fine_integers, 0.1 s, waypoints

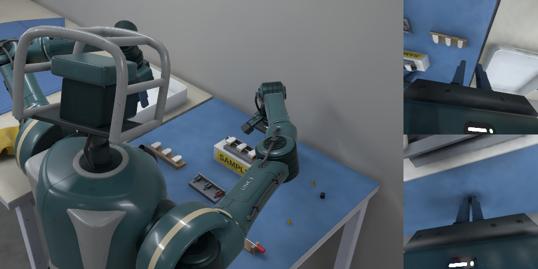R 617 33 16, 18 1 -98, 0 100 1, 8. L 369 320 158, 18 0 -98, 1 100 0, 24. Base. Camera -354 -643 903, 57 57 -58, 71 -70 2
61746,3346,1589,-13,29611,174,786,36889,31999,15811,113,29588,13,2365,0,0,0

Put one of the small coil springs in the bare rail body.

61714,3346,1663,-50,29589,42,418,36906,31978,15797,208,29563,-36,2365,-4,0,0
